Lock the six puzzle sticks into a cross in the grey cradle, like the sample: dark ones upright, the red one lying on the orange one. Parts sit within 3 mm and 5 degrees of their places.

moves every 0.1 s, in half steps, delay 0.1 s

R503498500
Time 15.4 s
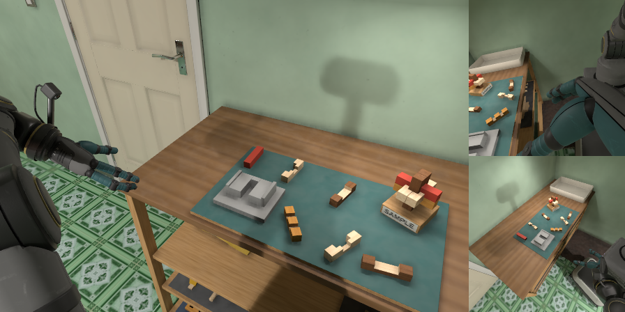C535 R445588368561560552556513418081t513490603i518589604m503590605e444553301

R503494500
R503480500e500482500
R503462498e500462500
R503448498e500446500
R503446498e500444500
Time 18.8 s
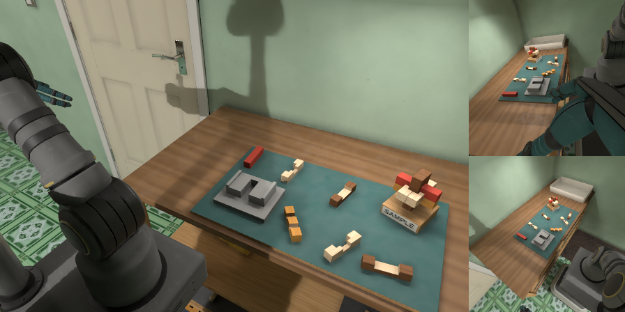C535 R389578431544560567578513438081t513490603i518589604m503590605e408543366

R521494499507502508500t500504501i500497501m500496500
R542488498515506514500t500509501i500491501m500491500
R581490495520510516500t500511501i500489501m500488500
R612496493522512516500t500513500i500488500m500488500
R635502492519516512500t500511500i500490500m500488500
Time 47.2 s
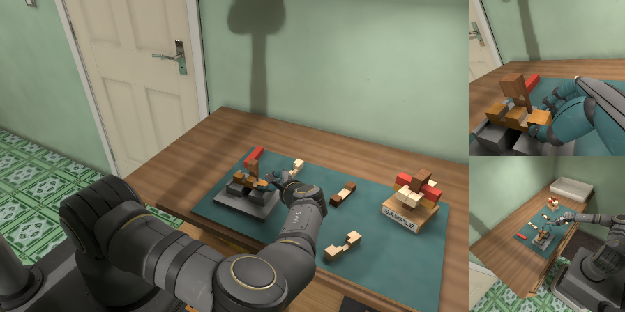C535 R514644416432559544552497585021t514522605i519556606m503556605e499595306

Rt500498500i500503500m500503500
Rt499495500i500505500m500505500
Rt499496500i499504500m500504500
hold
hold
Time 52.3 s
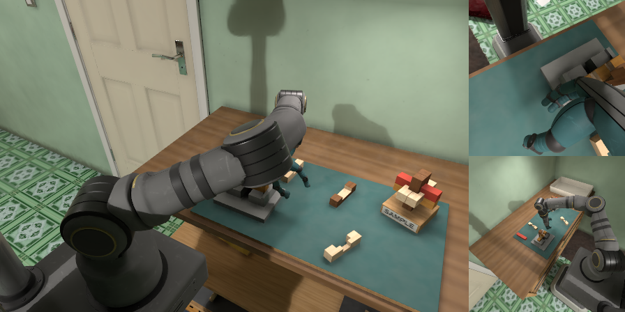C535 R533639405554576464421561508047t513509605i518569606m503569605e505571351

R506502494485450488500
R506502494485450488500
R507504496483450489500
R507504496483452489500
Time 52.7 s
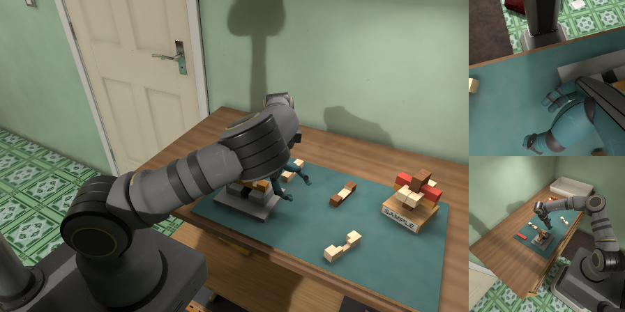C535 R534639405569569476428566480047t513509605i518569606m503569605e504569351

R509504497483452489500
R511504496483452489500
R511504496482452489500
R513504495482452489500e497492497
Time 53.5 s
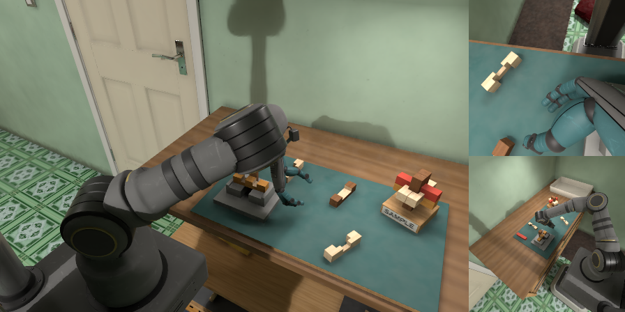C535 R538640404582558505458565436047t513509605i518569606m503569605e503565351

R518506498479454488500
R520506497479454488500
R523506499477454489500
R523504499477454489500
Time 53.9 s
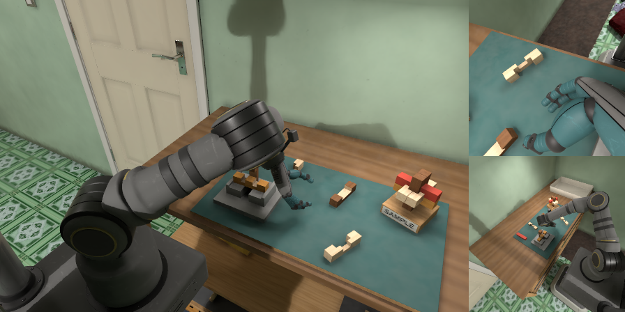C535 R541641405582554519480558421047t513509605i518569606m503569605e502563350

R525506500476454487500
R527506499476454487500e498494494
R530506500476454487500e500496494
R530506500475456488500e500498494
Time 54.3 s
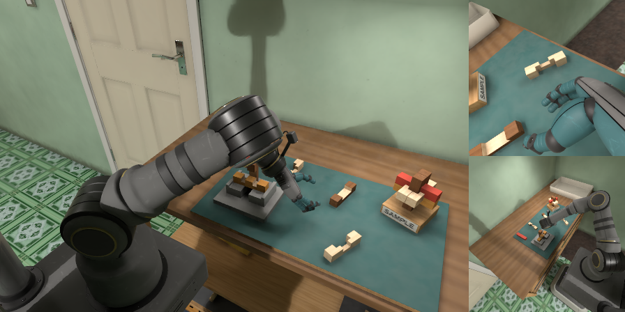C535 R545642405579552533505548413047t513509605i518569606m503569605e501562350

R530506502474456486500
R530508502474458486500
R530508502474458486500
R530508502473458484500
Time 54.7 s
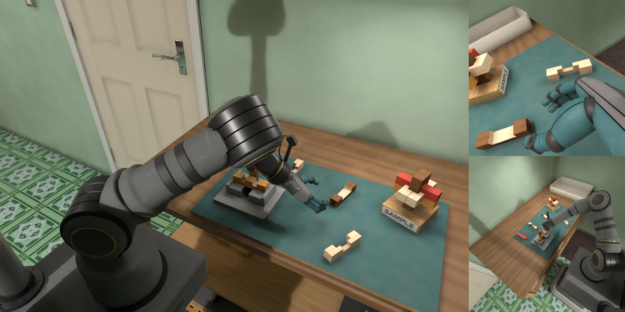C535 R549643405573552544529535411047t513509605i518569606m503569605e501561350

R530508502473458484500
R530508502473458482500
R531510504471458483500
R530516507471460483500
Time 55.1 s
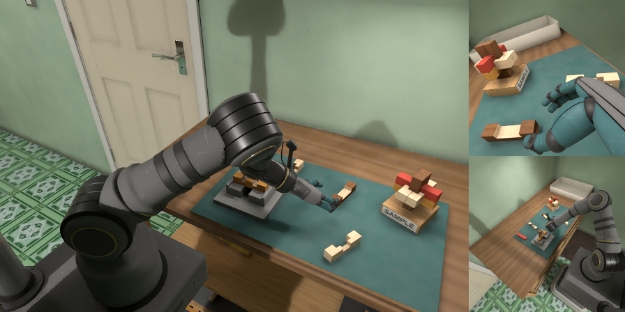C535 R554644406567553552551519416047t513509605i518569606m503569605e501561350

R529522509473462484500
R522520507481472488500
hold
hold
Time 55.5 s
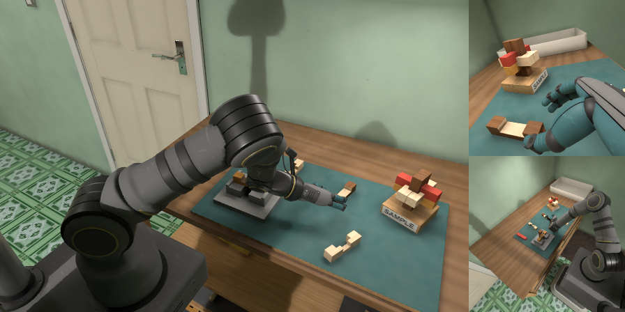C535 R558647408560555557568502427047t513509605i518569606m503569605e501562351

hold
hold
hold
R506512504500502500500t500506500i500496500m500495500
R511524509
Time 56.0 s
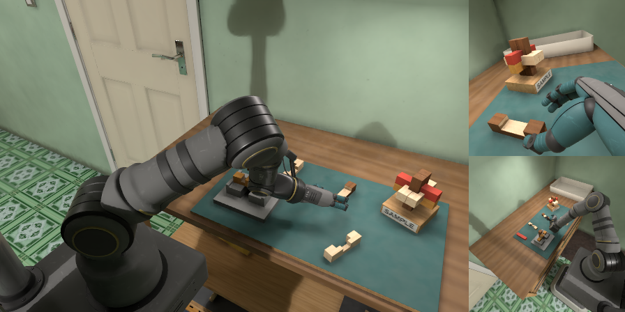C535 R559648408559555558570500429047t513509605i518569606m503569605e502563351

R515534512t500506500i500495500m500495500
R515532512t500504500i500495500m500494500e515536507
R510524511t500504500i500494500m500495500
R507514508t500505500i500494500m500494500
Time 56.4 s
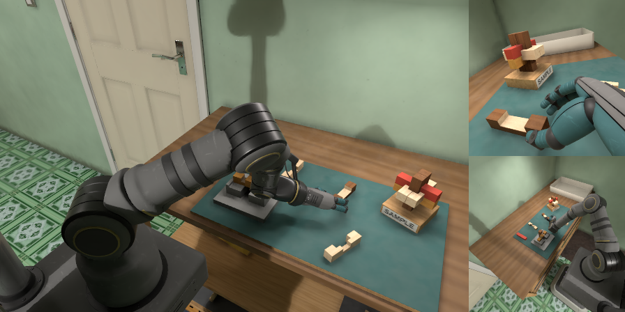C535 R561652409560555558570500428035t513516605i518564606m503563605e503567353

R503508503t500505500i500494500m500494500
Rt500505500i500493500m500494500
Rt499505500i500493500m500494500
Rt499503500i500493500m500497500
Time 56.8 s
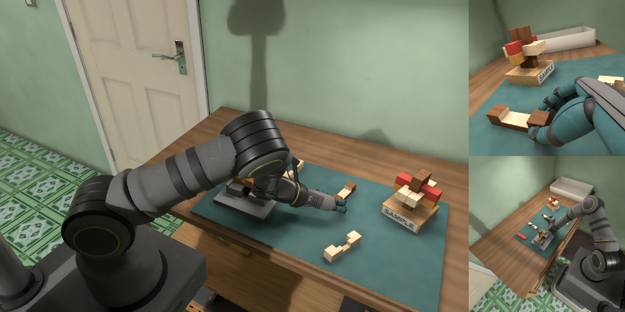C535 R561654410560555558570500428022t513521605i518556606m503556606e504569353

Rt500506499i500496499m501498499
Rt501516495i499491496m501496497
R501500502t502525491i499486494m501493497
Rt502525490i499484493m500492496
Rt502525491i499483494m500491497
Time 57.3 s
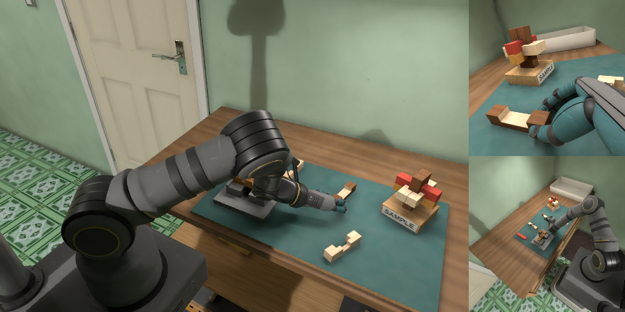C535 R561654410560555558570500428018t513523605i518554605m504554605e504569353

hold
Rt504524491
Ri500487496
hold
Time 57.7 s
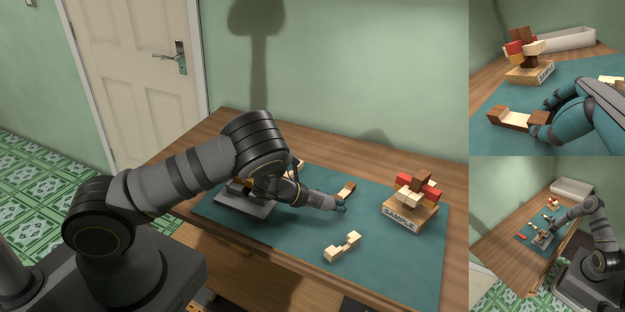C535 R562654410560555558570500428018t513523605i517553606m504554605e504569353

Rt501524491i500486495
Rt500524491
Rt498524491
hold
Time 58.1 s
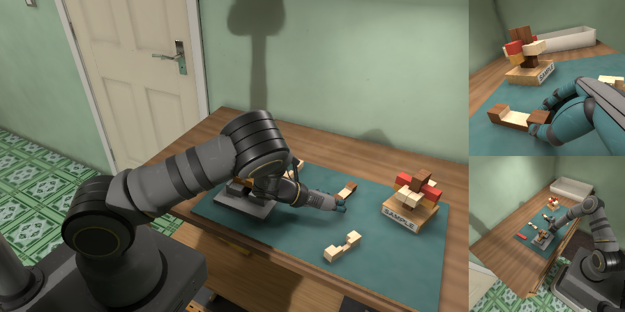C535 R561654410560555558570500428018t515524604i517554606m503554605e504569353

hold
hold
hold
R497480499502488506500
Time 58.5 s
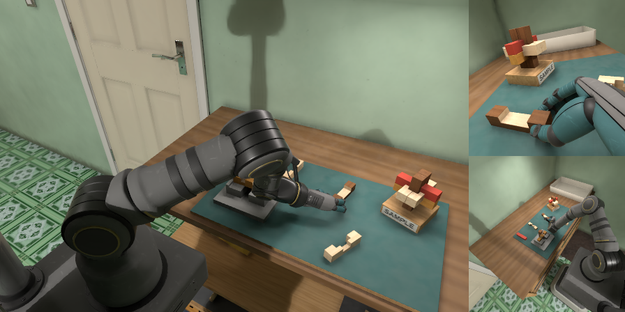C535 R561654410560555558570500428018t512524604i517554606m503554606e504569353

R492460496502474512500
R483444493502462518500
R472442493499458522500
R466446493497456522500
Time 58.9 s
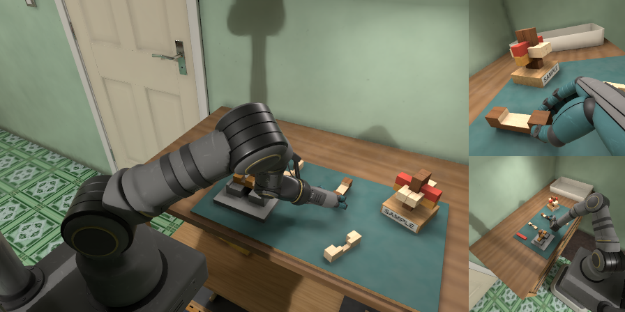C535 R560650410551557564576504435018t511524604i517554606m503555606e502563349

R462448494494454525500
R461450492492456526500
R459450493490456527500
R457452492486458528500
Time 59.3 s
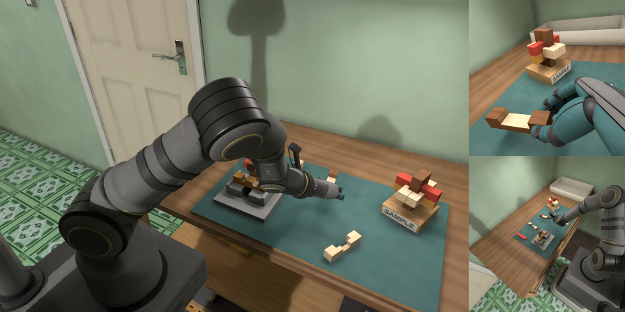C535 R554642409527564572588513455018t511524604i517554606m503555606e494551341

R457452492484458529500
R457454492480460528500
R455454492478462529500
R454452495476464527500
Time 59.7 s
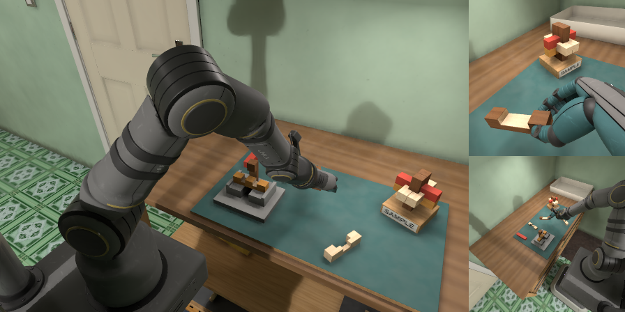C535 R547635408501572569594524474018t511524604i517554606m503555606e483540341

R454448495476466527500
R452448491473470526500
R451454485467472526500
R447460482462474524500
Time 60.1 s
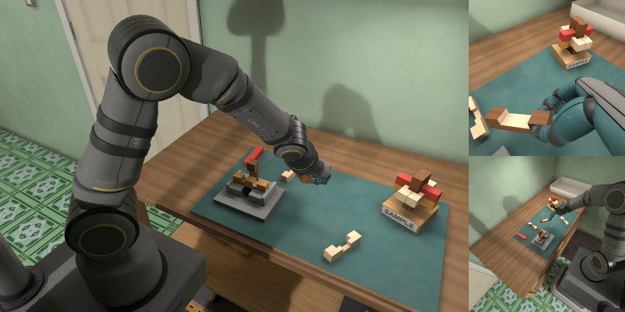C535 R538628406478579558593534488018t511524604i517554606m503555606e470533352

R447464480457476523500
R445466481456480519500
R445470483453482518500
R445474487452486514500
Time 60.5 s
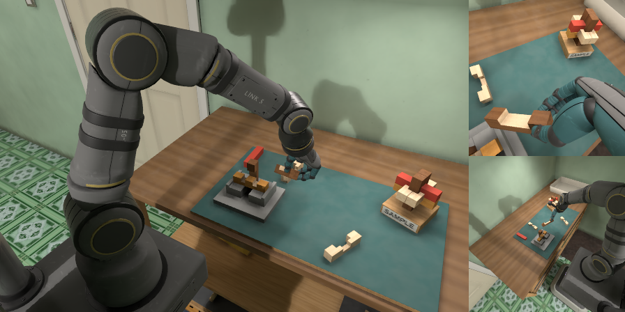C535 R529622403462585537590544492018t511524604i517554606m503555606e464531354

R447478495450488513500
R448482503448492509500
R449488511447494506500
R450494519448498501500
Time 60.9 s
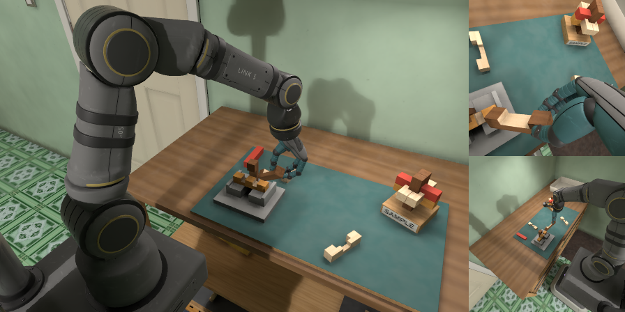C535 R520618401454588512587548487018t511524604i517554606m503555606e461531355

R450498528449502499500
R454504537450506496500
R454510545449508494500
R458514550450510490500
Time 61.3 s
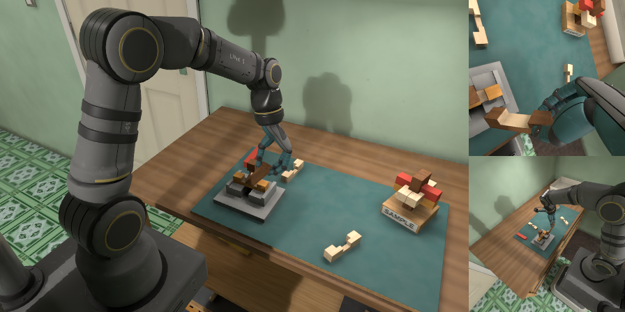C535 R513618403453588490587543476018t511524604i517554606m503555606e461533362

R461518552453514486500
R471524550456516483500
R482530546461516484500
R493524534471512489500
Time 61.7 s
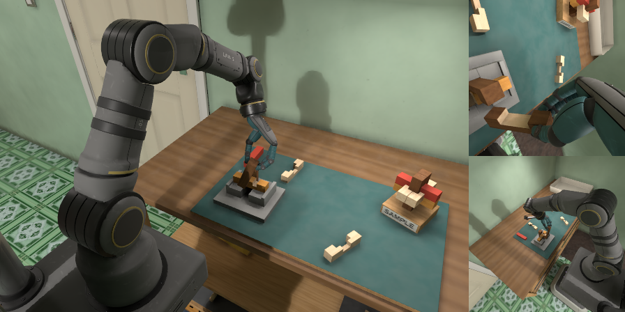C535 R506620410457585468587528459018t511524604i517554606m503555606e463539375

hold
R500506506
hold
hold
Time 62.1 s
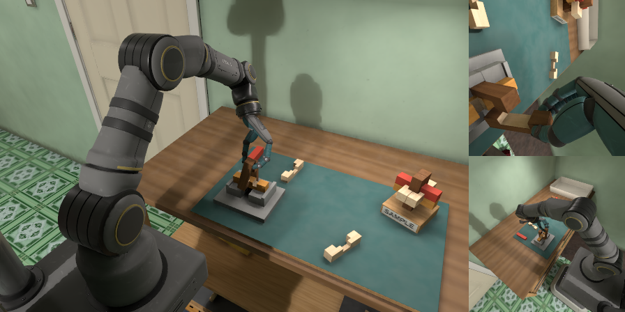C535 R505623414459582460585518451018t511524604i517554606m503555606e464546383

hold
R500500500496506495500
R501502502490510491500
R501508504
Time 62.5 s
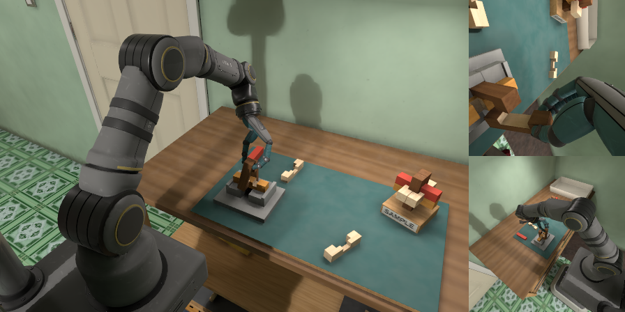C535 R505623414460582459585517450018t511524604i517554606m503555606e464546383

R503514503494506494500
R504516501
R506512498
R507508496
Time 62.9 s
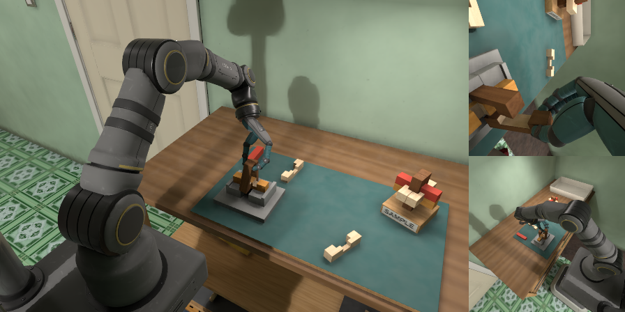C535 R505625415461582458584512446018t511524604i517554606m503555606e464549385

R509504495499500498500
R505504496496500495500
R497506503494500489500
R486512509490500482500
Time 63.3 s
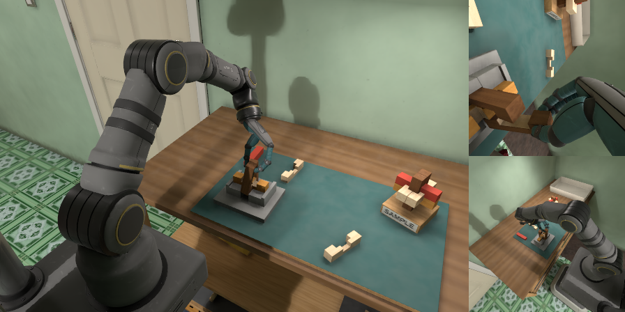C535 R506626414462582457584510446018t510524604i517554606m503555606e464549386

R479518513486500477500
R480524515484498478500
R483528518483498482500
R493524517
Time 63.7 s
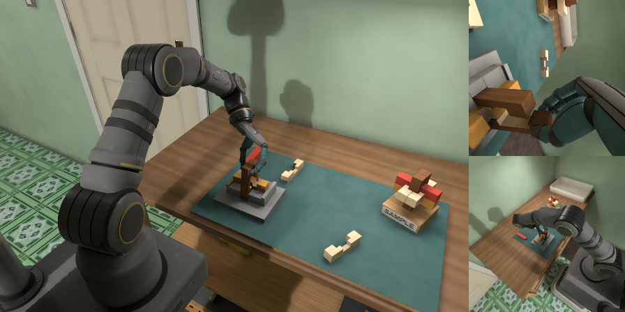C535 R504629416472582451584497446018t510524604i517554606m504555606e462552389

R498518513492500496500
R504512511494500500500
R508508510493500504500
R508504512493500504500
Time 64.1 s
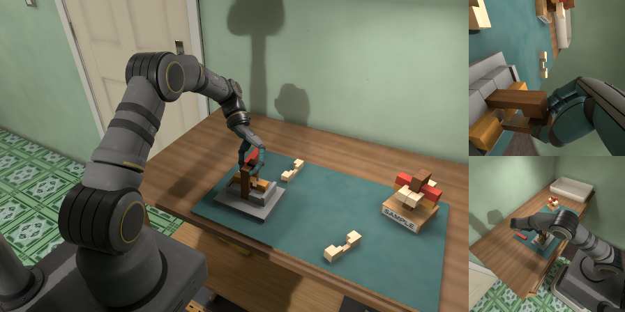C535 R503632418474581447584492447018t510524604i517554606m504555606e461557393

R508500510495500504500
R507498508500500500500
R504496505509500495500
R503496501514500493500
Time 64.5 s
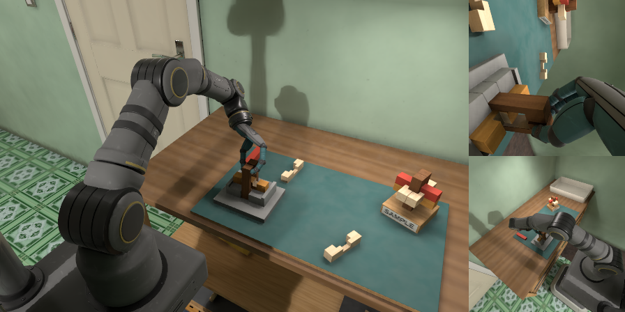C535 R504632420473579445584492447018t510524604i517554606m503555606e462560395

R500496500518500490500
hold
R502500499
R502500499502500499500
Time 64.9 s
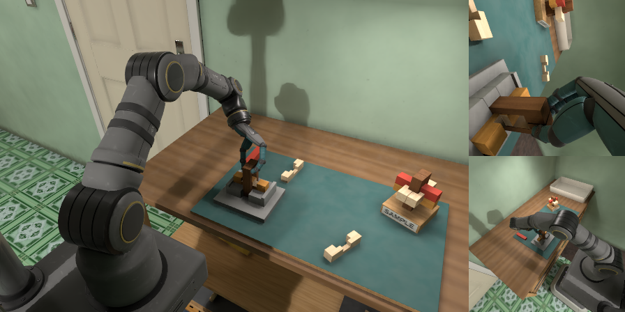C535 R504632420477584451584492446018t510524604i517554606m503555606e461556393

hold
hold
Rt504518494i500489496m500492497
Rt501506499i500496499m500497499
Rt500499500i500501500m500501500
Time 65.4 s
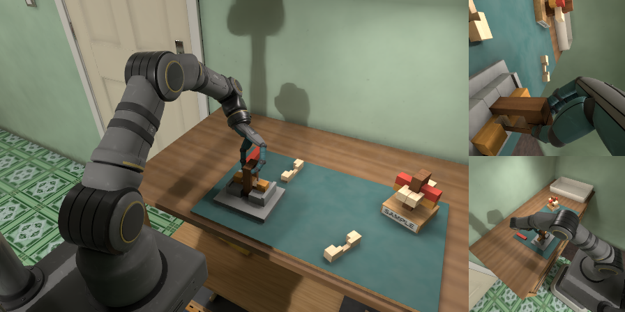C535 R505632420477584452584492446018t511524604i517554606m503555606e461556393

R502500499t499499500i500501500
Rt499499500i500502500m500502500
Rt500498500i500502500m500503500
Rt500495500i500506500m500505500
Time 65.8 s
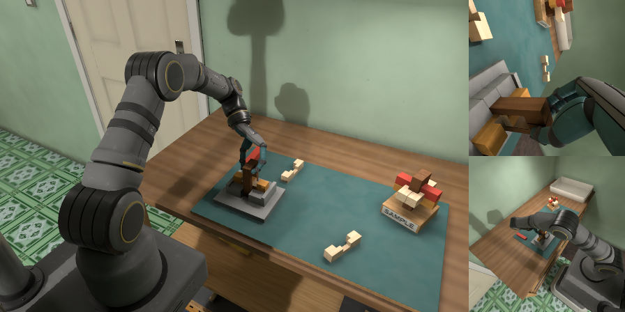C535 R505632420477584452584493446022t510522605i518556606m503557606e461556393

Rt501495500
Rt502497500m500502499
Ri500501499
hold
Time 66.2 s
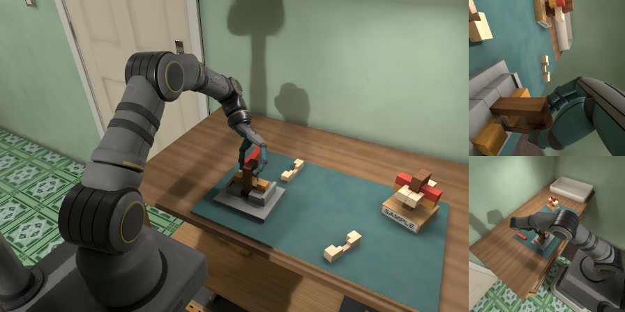C535 R505632420477584452584493446032t512517605i518561606m503561605e461556393

Rt501500500
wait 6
R502480499508490504500t500494500i500506500m500506500
R504462501515480507500t500492500i500508500m500508500
R505452502522468509500
R508454506527464512500
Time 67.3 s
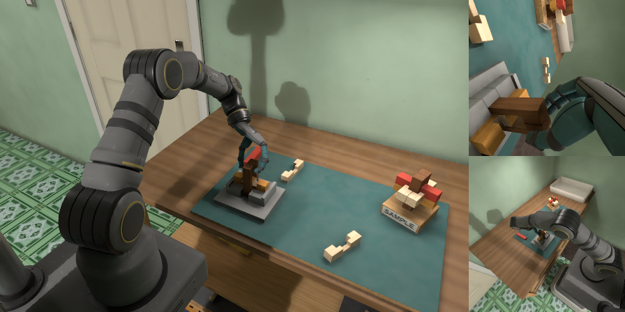C535 R505631420477585453585494448037t513514605i518564605m503564605e461554391

R510462509527462512500
R515468512530462513500
R519476512530460513500
R524484515530460513500
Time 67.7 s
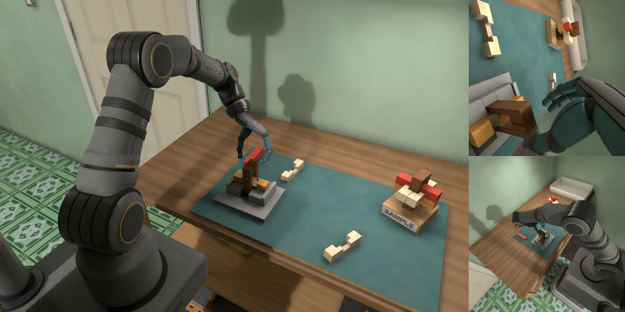C535 R506625422480590461593506465047t512509605i518569605m503569605e459544383

R529492517530460513500
R536500519529462511500
R541506522530462513500
R546512522530460513500
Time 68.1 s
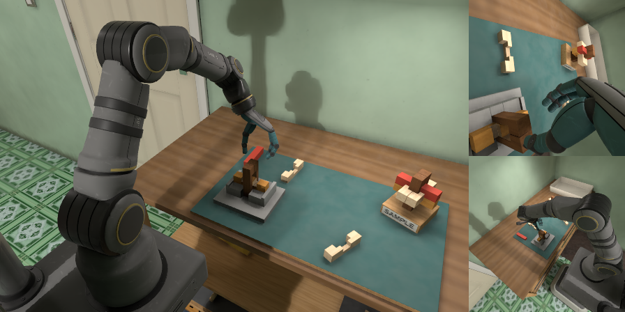C535 R510622425480594472598517490047t513509605i518569605m503569605e459539376

R549514526530460513500
R551518527530460513500
R554522528530462513500
R555524530530462513500
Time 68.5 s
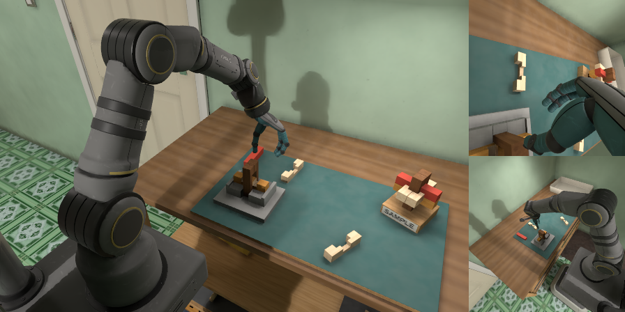C535 R517625429478596482596524514047t513509605i518569605m503569605e463538372

R557528531532462512500
R557530531532460512500
R558532533532460512500
R558534535532460512500
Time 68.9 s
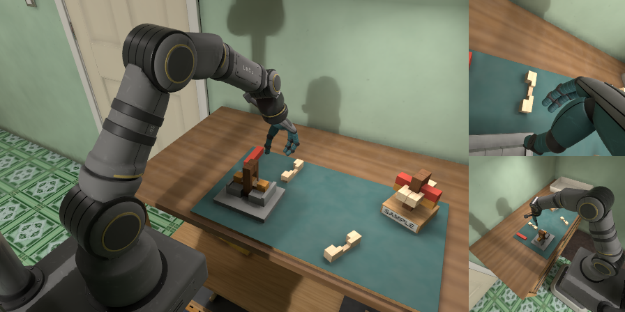C535 R525629434474596492589527538047t513509605i518569605m503569605e472541371

R559538537530462513500
R560540539530462513500
R560542539532462512500
R560542541532462512500
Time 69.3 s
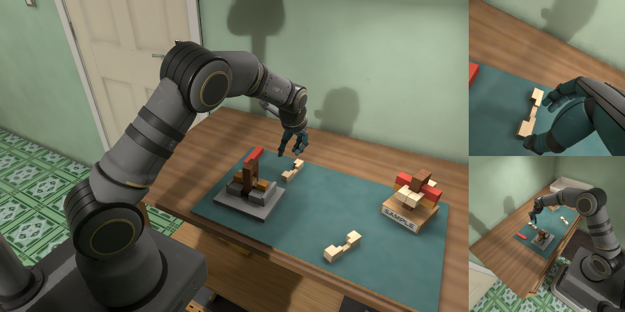C535 R533634439469595500578526557047t513509605i518569605m503569605e485549368

R558542539532462512500
R555544538532462514500
R545548531530462515500
R531548523530464513500
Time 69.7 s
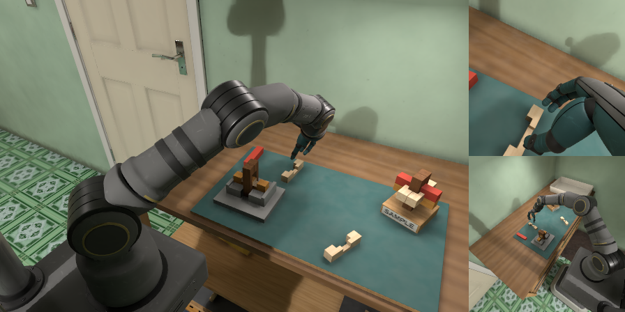C535 R542641447461592508560519578047t513509605i518569605m503569605e498566367

R517538513522474509500
R508522506
hold
hold
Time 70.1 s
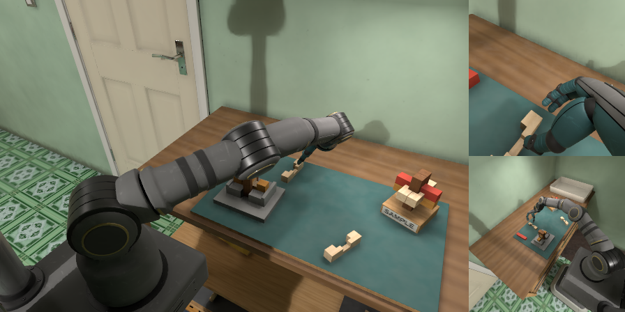C535 R546647450454588513546511588047t513509605i518569605m503569605e503583368

hold
hold
R494516502
R489532504
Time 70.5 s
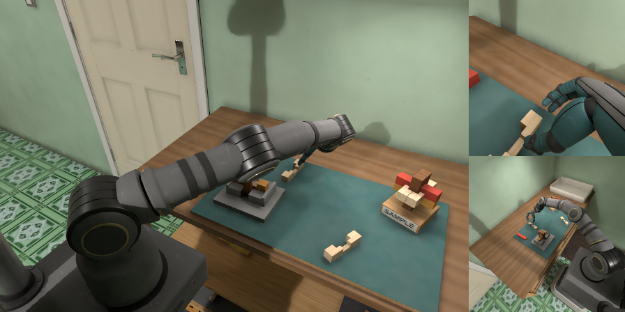C535 R546647450453588513545511589047t513509605i518569605m503569605e503584368

R484540503
R486534503
R492522501
hold
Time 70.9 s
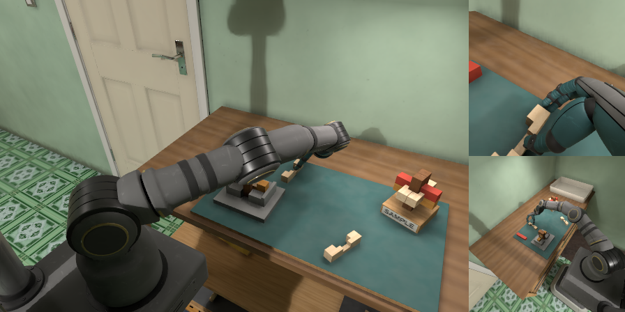C535 R544652451453587513545511589047t513509605i518569605m503569605e503585368

R498504501
hold
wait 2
Rt500504500i500497500m500497500
Rt500506500i500495500m500495500
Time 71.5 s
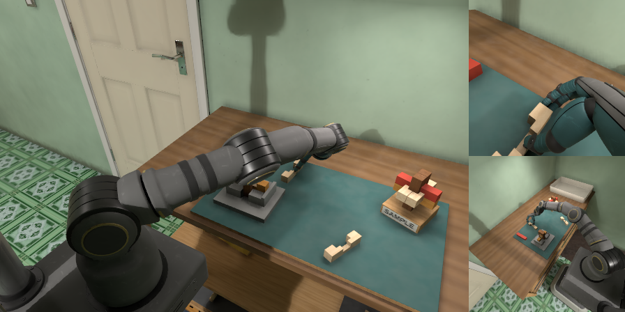C535 R544654451453588513545511588047t513509605i518569605m503569605e503586368

Ri500495500m500495500
Rt500505500i500495500m500495500
Rt500504500i500496500m500495500
Rt500499500i500501500m500495500
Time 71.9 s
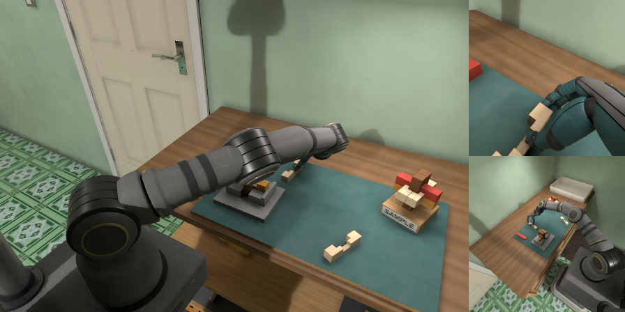C535 R544654451453587513545511588037t513514605i518564605m503563605e503586368

Rt500504499i500498500m500499499
Rt501514498i500492499m500497499
Rt502523494i500486497m500494498
Rt502525494i500485497m500492498
Rt502525493i499484496m500490497
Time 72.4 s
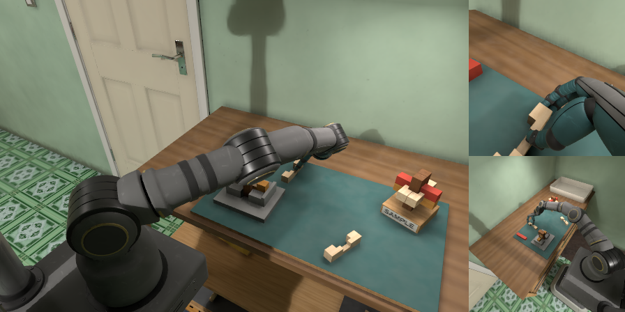C535 R544654451453587513545511588034t513516604i518563605m503562605e503586368

hold
Ri499484496
R500500500
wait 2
Rt503524493
hold
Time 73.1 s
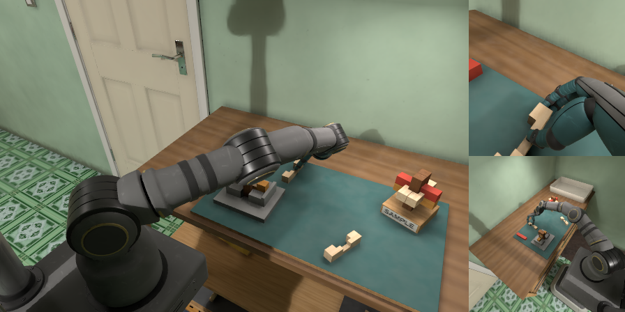C535 R544654451453588513545511589033t513517604i517562605m503562605e503586368

hold
Rt502524493
Ri500486497
Rt501524493
hold
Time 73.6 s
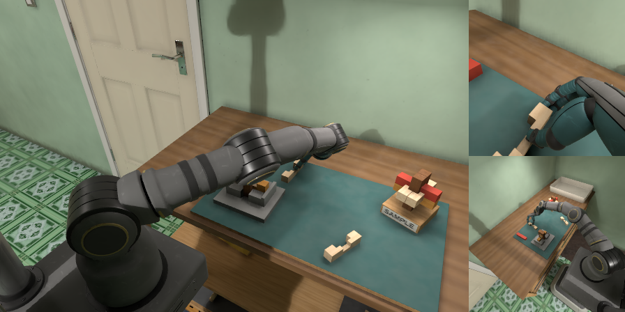C535 R544654451453588513545511589033t514517604i517563605m503562605e503586368

hold
hold
R498478494500492500500
R497456484498484501500
R491430461498482501500
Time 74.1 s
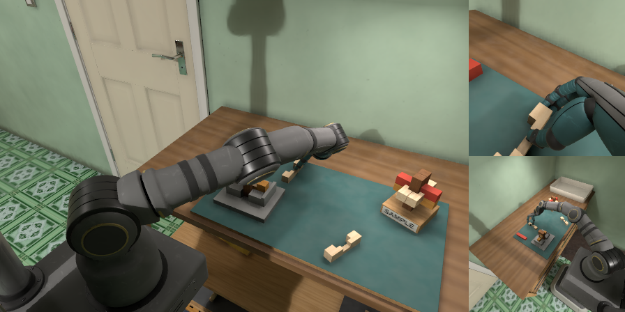C535 R544654451453587513545511589033t513517604i518563605m503562605e503586368

R480418435498484501500
R466418414496484501500
R452422402494482502500e492398408
R434434400494490502500
